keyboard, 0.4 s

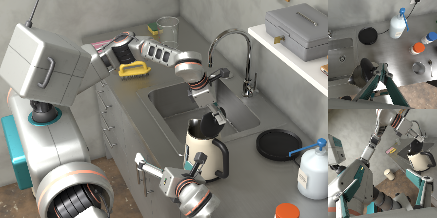R -52 971 1119, -35 24 91, 87 43 23, 144. L 142 1054 1416, 41 91 12, 2 12 -99, 0. Camera 1354, -3 58 82, 100 5 0

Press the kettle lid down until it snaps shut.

L> a32 f7 w44
